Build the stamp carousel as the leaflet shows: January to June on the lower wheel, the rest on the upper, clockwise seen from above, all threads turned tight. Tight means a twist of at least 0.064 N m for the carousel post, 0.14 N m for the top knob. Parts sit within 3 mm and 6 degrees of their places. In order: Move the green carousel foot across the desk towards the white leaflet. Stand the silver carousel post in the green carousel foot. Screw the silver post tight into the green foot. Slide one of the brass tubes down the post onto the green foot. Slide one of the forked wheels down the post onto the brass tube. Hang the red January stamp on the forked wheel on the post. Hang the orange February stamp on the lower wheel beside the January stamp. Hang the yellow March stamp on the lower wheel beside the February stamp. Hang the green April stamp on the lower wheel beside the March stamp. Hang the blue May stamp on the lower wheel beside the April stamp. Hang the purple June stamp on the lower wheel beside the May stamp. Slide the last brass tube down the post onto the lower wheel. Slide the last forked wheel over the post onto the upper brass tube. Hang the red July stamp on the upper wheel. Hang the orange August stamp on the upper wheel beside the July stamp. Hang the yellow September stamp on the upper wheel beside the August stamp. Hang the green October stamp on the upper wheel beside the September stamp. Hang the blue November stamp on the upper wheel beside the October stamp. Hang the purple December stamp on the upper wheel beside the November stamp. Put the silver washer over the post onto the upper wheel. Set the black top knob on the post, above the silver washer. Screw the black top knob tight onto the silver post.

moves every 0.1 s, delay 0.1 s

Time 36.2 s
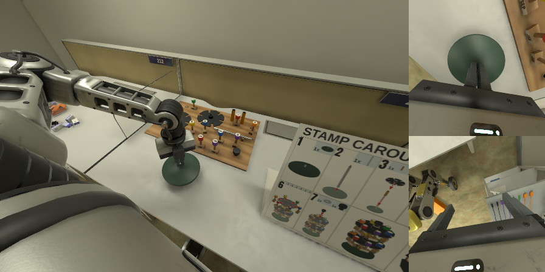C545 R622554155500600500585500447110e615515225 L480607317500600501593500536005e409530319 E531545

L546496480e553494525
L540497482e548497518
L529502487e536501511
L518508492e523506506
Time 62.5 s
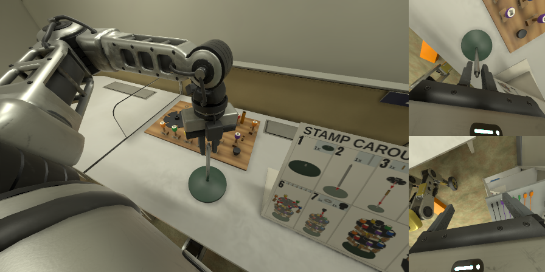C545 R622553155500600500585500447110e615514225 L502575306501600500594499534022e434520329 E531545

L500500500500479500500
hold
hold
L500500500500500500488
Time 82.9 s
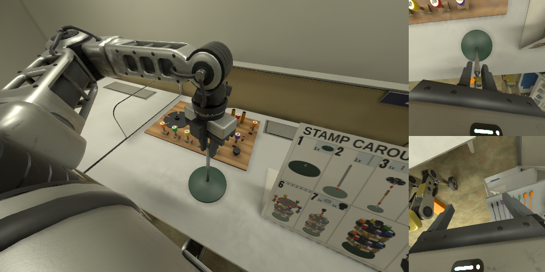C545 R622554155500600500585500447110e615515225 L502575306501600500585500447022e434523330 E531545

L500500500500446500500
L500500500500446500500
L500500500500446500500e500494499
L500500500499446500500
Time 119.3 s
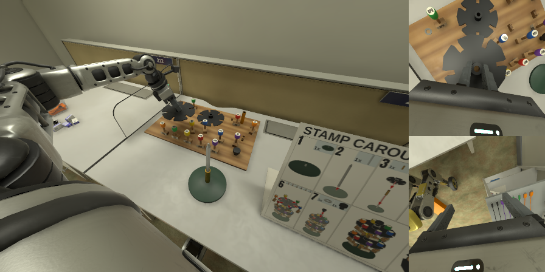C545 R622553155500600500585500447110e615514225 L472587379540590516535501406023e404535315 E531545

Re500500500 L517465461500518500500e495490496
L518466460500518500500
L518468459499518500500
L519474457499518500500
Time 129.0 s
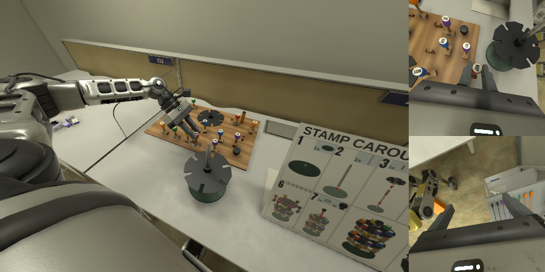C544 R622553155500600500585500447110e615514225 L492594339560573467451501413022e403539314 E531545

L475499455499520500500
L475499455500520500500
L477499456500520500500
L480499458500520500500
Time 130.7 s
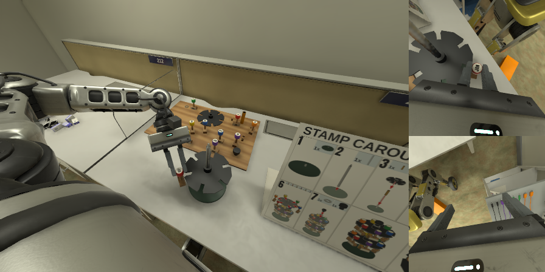C545 R622553155500600500585500447110e615514225 L481593300525573436407500464022e401538312 E531545

L510501502
L513502503
L514502504
L513501503
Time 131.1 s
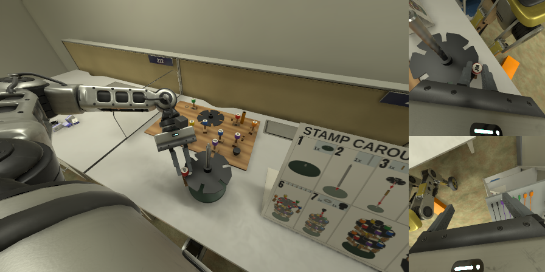C545 R622553155500600500585500447110e615514225 L487594301525573436407500464022e405540315 E531545

L509500500500498500500
L506500497500495500500
L505500493500490500500
L505500490500487500500
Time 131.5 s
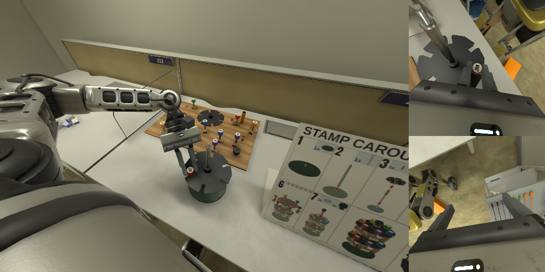C545 R622553155500600500585500447110e615514225 L490594301528573438409500459022e406541316 E531545

L504500491500488500500
L504501494500492500500
L502502498500496500500
L500503500
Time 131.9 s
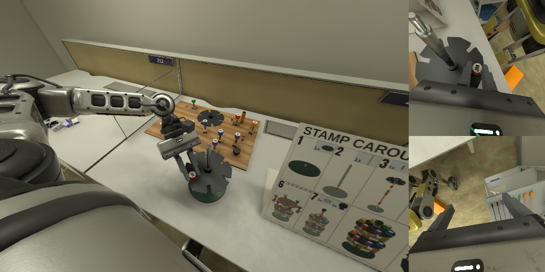C544 R622553155500600500585500447110e615514225 L492594297537573442416500446022e403539313 E531545

hold
L500501501500500500518
hold
L500500500
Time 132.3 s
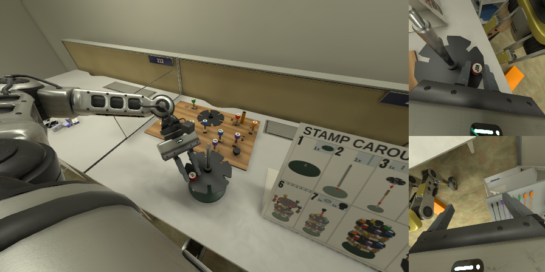C545 R622553155500600500585500447110e615514225 L491595298537573443416500445040e402540313 E531545

hold
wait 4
L497493505
L493486510500499500500
L489483516501497500500
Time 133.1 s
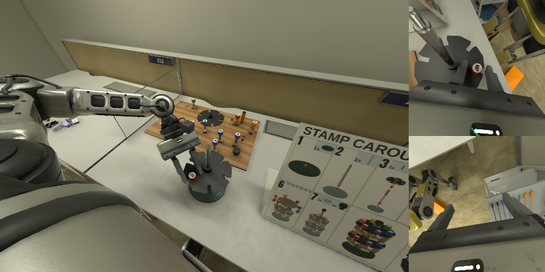C545 R622553155500600500585500447110e615514225 L491594298537573443416500446040e402539312 E531545

L486484522502494501500
L482491529502489502500
L478500534502486502500
L475504539503484503500
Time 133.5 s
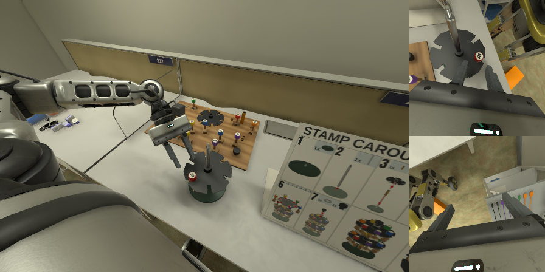C544 R622553155500600500585500447110e615514225 L485588308542575448422500438040e397536308 E531545

L473505543503483503500
L472505545503483503500
L472505545502483504503
L473504544502483504500
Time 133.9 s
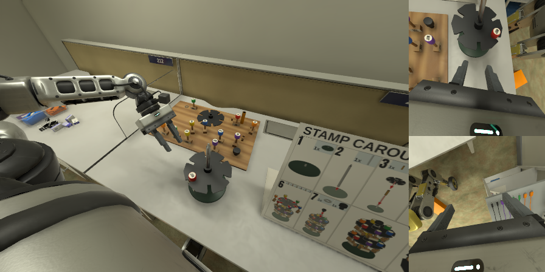C544 R622553155500600500585500447110e615514225 L474589326550578463439500420040e392533301 E531545

L473504544502483504500
L472505544502483504500
L472505544502483504500
L472505545502482504500
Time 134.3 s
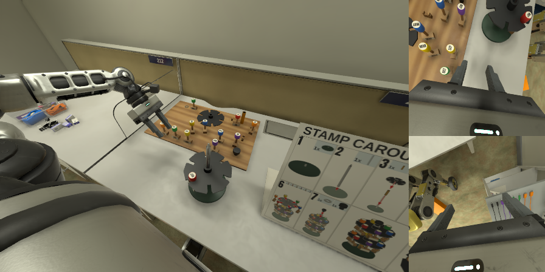C544 R622553155500600500585500447110e615514225 L462591345553582478462500408043e391532300 E531545

L473504544502482505500
L475504539501483505500
L480505533501485504500
L490510523501487503500
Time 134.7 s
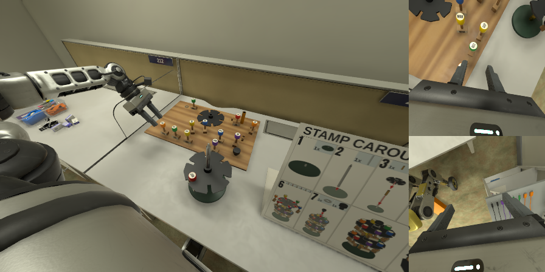C545 R622553155500600500585500447110e615514225 L450593364551586493487500401043e393534303 E531545

L500514513501490503500
L504514505500495502500
L505510501
hold
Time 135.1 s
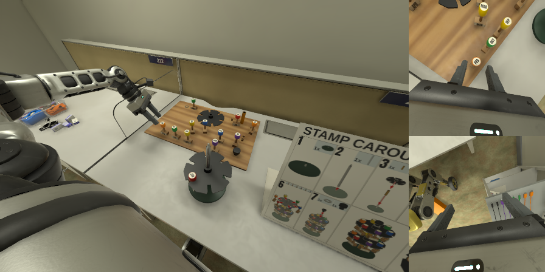C545 R622553155500600500585500447110e615514225 L448598371548588501501500400043e395535305 E531545

hold
hold
L500500500
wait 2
L502503500
L504507500
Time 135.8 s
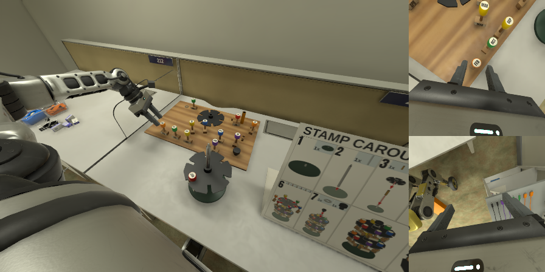C545 R622553155500600500585500447110e615514225 L449599371548588501501500400043e395535305 E531545

L506511500
L507513501
L505510501
L503506500
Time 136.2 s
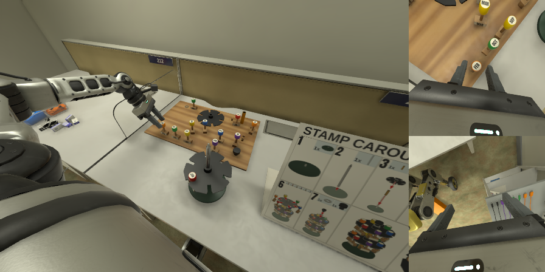C545 R622553155500600500585500447110e615514225 L452603371548588501501500400043e396537307 E531545

hold
hold
L500500500500499500460
L500500500500499500460
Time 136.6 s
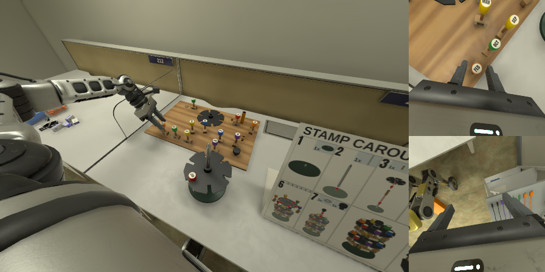C545 R622553155500600500585500447110e615514225 L452605371548588501501500400043e397537307 E531545

L500500500500500500465
hold
hold
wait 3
L500493500
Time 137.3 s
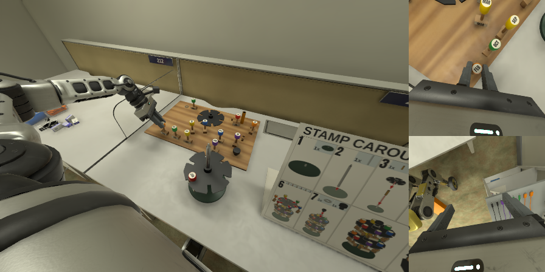C545 R622553155500600500585500447110e615514225 L452605371548588501502500400023e397537307 E531545

L500485500500501500500
L500471500500504500500
L501461499500508500500
L504462491500512500500
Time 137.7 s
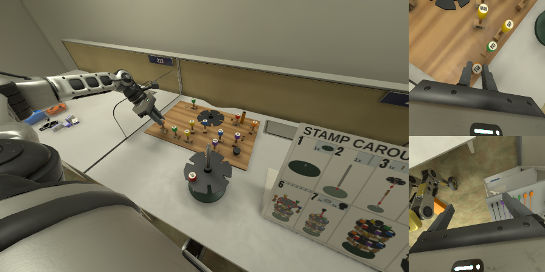C545 R622553155500600500585500447110e615514225 L452598371548588500499500400023e396536307 E531545

L510470482500516500500
L517485471500519500500
L523498462500519500500
L525505456499519500500
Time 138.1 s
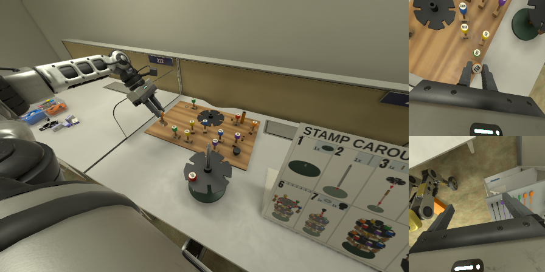C545 R622553155500600500585500447110e615514225 L457586363547588489477501403023e396534306 E531545

L526507454499519500500
L527509453499520500500
L528509453500520500500
L527509453500519500500
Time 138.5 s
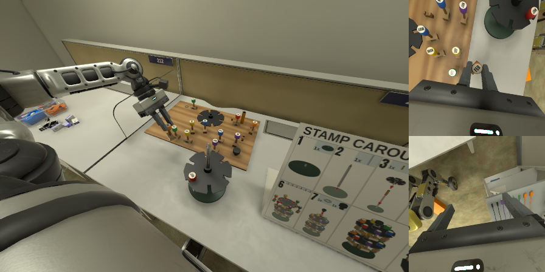C545 R622553155500600500585500447110e615514225 L468588344541588476450500413023e395534305 E531545

L526508454499518500500
L525507457499515499500
L522507462500512499500
L516505473500507500500
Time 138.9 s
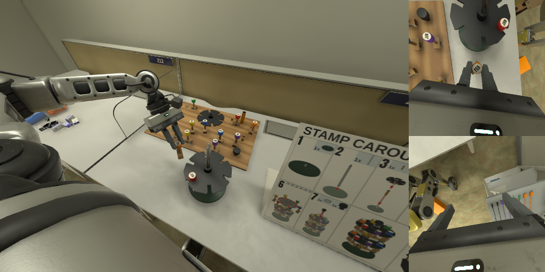C545 R622553155500600500585500447110e615514225 L479592324534588466429500430023e397537308 E531545

L510502484
L504501493
hold
L500500500
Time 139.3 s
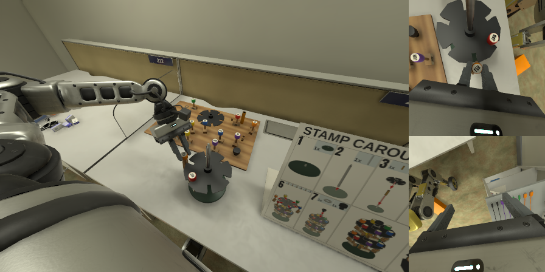C545 R622553155500600500585500447110e615514225 L484594316532588464425500434023e399538310 E531545

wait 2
L502500499
L505500498500501500500
L509501495
L512501494e506501507
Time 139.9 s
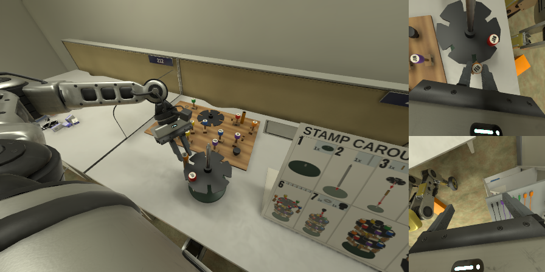C545 R622553155500600500585500447110e615514225 L485594315531588464425500434023e400539310 E531545

L513502493
L511501494
L506501493500502500500
L501500491500504499500
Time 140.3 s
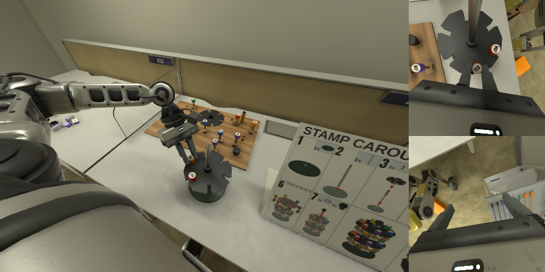C545 R622553155500600500585500447110e615514225 L490594312531588464424500435023e403539313 E531545

L498500487500506500500
L496500485500508500500
L497500486499508500500
L499501490499505500500
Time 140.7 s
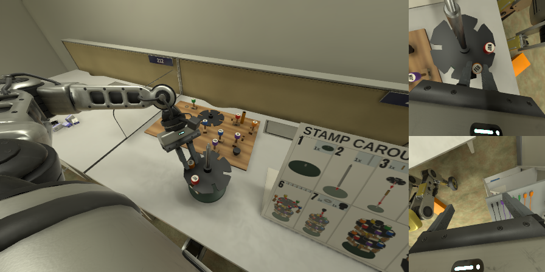C545 R622553155500600500585500447110e615514225 L489594307528588462419501442023e403540314 E531545

L500502495500503500500
L500502499
L500502501
L500501501500500500518
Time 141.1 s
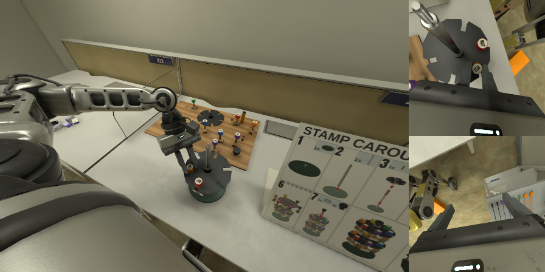C545 R622553155500600500585500447110e615514225 L489595305526588460416500446023e404540314 E531545

hold
L500500500
hold
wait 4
L498492503
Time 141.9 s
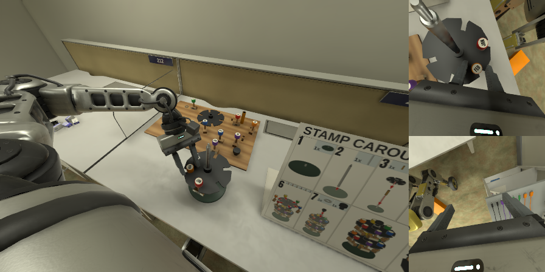C545 R622553155500600500585500447110e615514225 L489595305526588460416500446041e404540314 E531545

L496484507500499500500
L494480514500496500500
L493482520500494500500
L494490530500490500500
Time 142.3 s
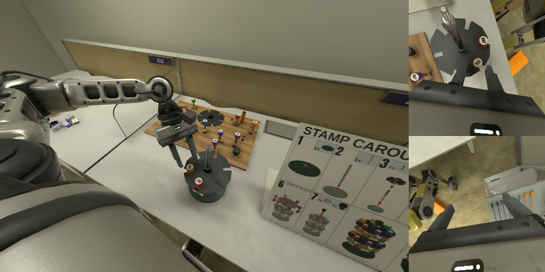C544 R622553155500600500585500447110e615514225 L487588310528588461419500442041e402538312 E531545

L495500538500487500500
L496505545500485500500
L496506549500484500500
L495506551500483501500
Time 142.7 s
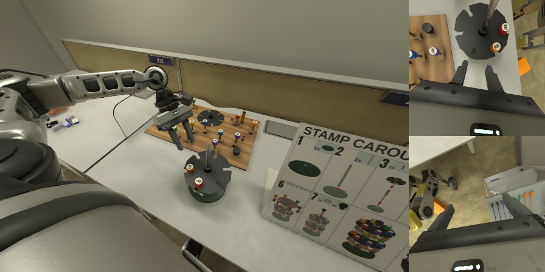C545 R622553155500600500585500447110e615514225 L485588326535588467431500428041e401538312 E531545

L495506551500483501500
L494506551500483500500
L494506551501483500500e510500509
L495506551501483500500
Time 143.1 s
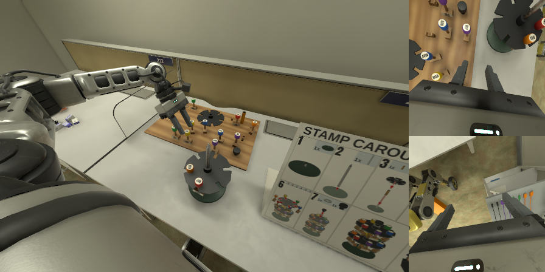C545 R622553155500600500585500447110e615514225 L483591349542587476451499413041e404539315 E531545

L496506551501484500500
L496506545500484500500
L497506536501485500500
L502510523501488500500
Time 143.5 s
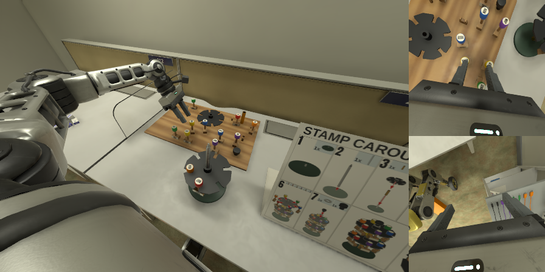C545 R622553155500600500585500447110e615514225 L481593369547587486474499404041e410541319 E531545

L506515512501491501500
L507514504
L505509501500498500500
L502504500
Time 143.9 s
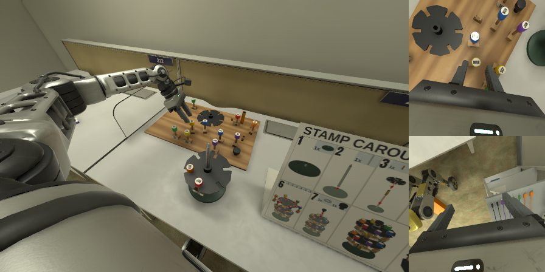C545 R622553155500600500585500447110e615514225 L483599374547588492484500401041e413543321 E531545

hold
hold
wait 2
L502503500
L504507500
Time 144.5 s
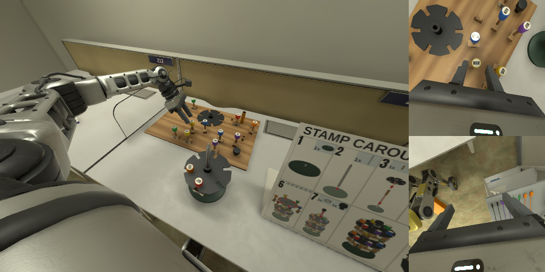C545 R622553155500600500585500447110e615514225 L483599374547588492485500401041e414543321 E531545

L506511500
L506513500
L505510499
L503505499501500500460
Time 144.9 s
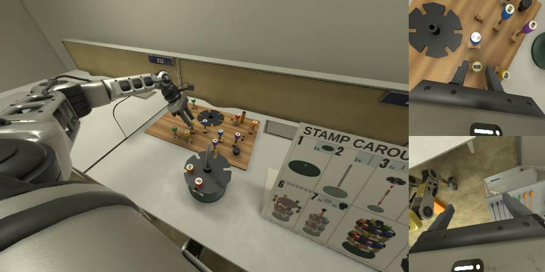C545 R622553155500600500585500447110e615514225 L486604373547588492484499401041e415545322 E531545

hold
hold
hold
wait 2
L500491500
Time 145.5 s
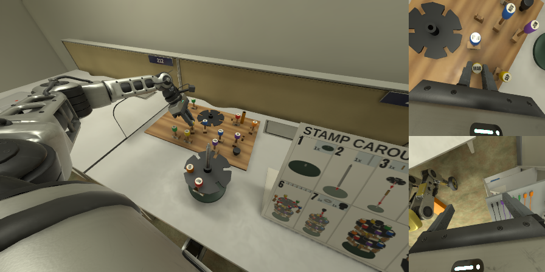C545 R622553155500600500585500447110e615514225 L486605373547588493484500401023e415545322 E531545

L501482500500501500500
L503477496500502500500
L506478489500504500500
L513485480500506500500
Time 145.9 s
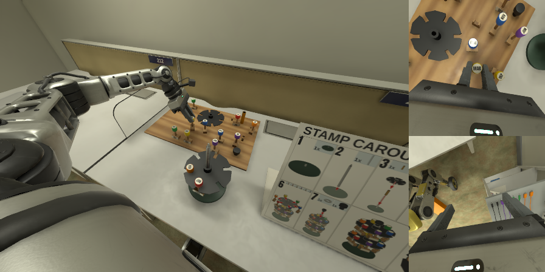C545 R622553155500600500585500447110e615514225 L487597372547588492482500402023e415543322 E531545

L520494470500508500500
L524498463499509500500
L524499458499510500500
L516499455500510499500
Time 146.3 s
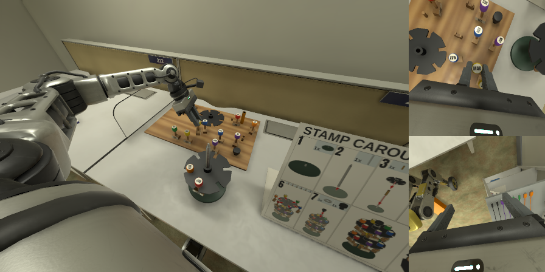C545 R622553155500600500585500447110e615514225 L496594358546588486471500404023e414542321 E531545

L506499454500510499500
L495498453499510500500
L488499454499509500500
L485499458499507500500
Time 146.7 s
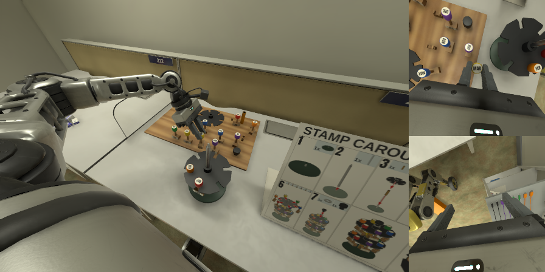C545 R622553155500600500585500447110e615514225 L497594338543588480457501410023e409542318 E531545

L486499464500505500500
L491499476500503500500
L495500487
L498500495
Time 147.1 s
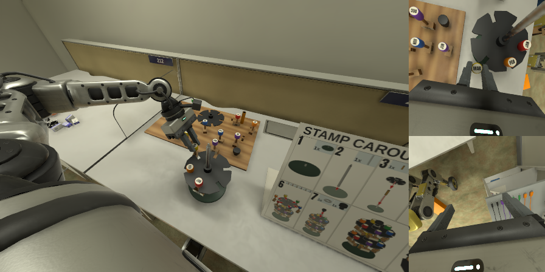C544 R622553155500600500585500447110e615514225 L492593325542588477451501413023e402539312 E531545

L499500499
hold
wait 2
L502500498
L503500495
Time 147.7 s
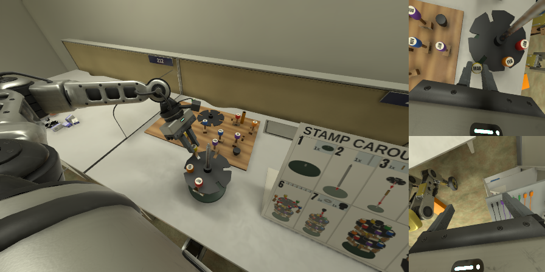C545 R622553155500600500585500447110e615514225 L491594324542588477451500413023e401539312 E531545

L506501491
L508501489
L508501488
L506501488
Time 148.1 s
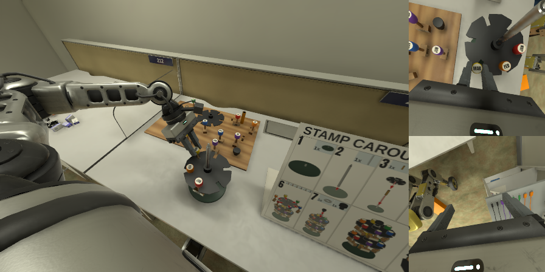C545 R622553155500600500585500447110e615514225 L494594320542588477451501413023e402540313 E531545

L501501490499502500500
L497500492499505500500
L492500491500509500500
L489500489500511500500
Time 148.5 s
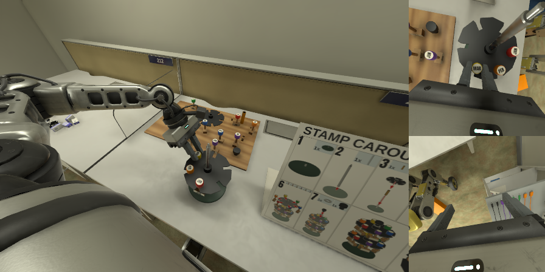C545 R622553155500600500585500447110e615514225 L495594317541588475448500414023e402540313 E531545

L491500489500509500500
L494500491500507500500
L497502496
L499503499
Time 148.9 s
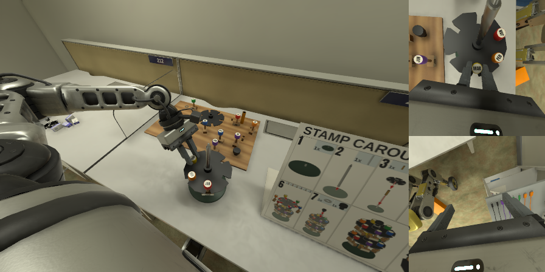C545 R622553155500600500585500447110e615514225 L491594312538588470437500422023e401539311 E531545

L501502501500501500500
L501501501500501500518
hold
hold
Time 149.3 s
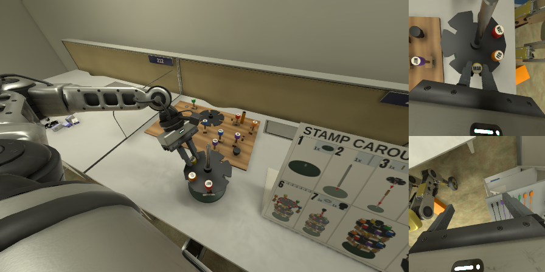C545 R622553155500600500585500447110e615514225 L491595312537588469436500423024e401539311 E531545

hold
hold
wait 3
L496491502
L493482506500499500500
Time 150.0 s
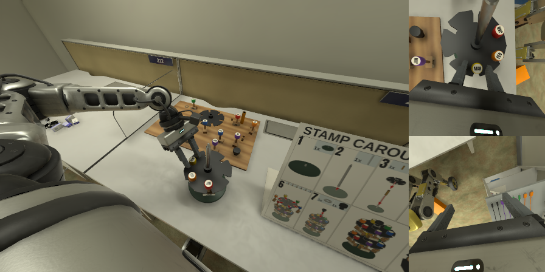C545 R622553155500600500585500447110e615514225 L491595312537588469436500423041e401539311 E531545

L492479512499496500500
L493483518499492499500
L495491526499487499500
L497499533499483498500
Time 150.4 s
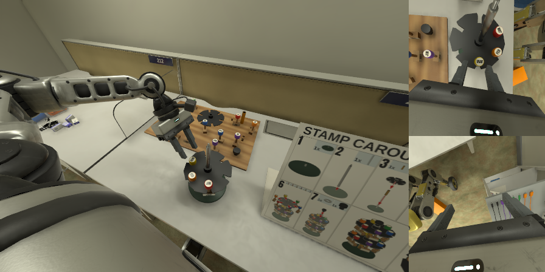C545 R622553155500600500585500447110e615514225 L488587317539587471441500419041e398537309 E531545

L497504538499482498500
L497504542499481498500
L497504543499480497500
L497504542499480497500
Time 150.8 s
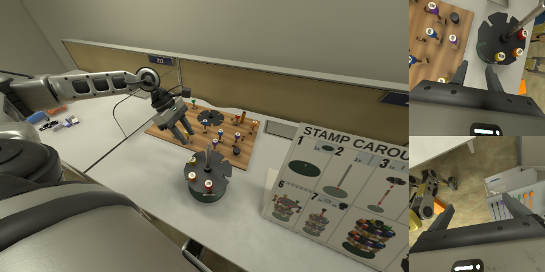C545 R622553155500600500585500447110e615514225 L487588333548586481464500407041e397536308 E531545

L497504542500481498500
L498504543500481498500e505499507
L498504543500480497500
L497503543501480497500
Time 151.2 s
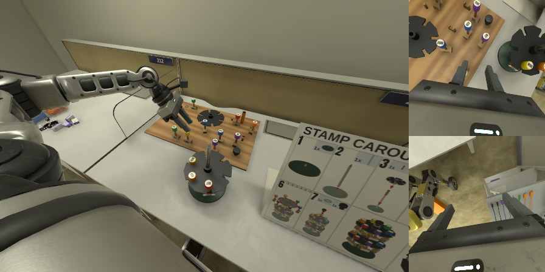C545 R622553155500600500585500447110e615514225 L486590352555583495492499400041e399537310 E531545

L497505542501481498500
L497504543501481497500
L497504543501480497500
L497503543502480498500
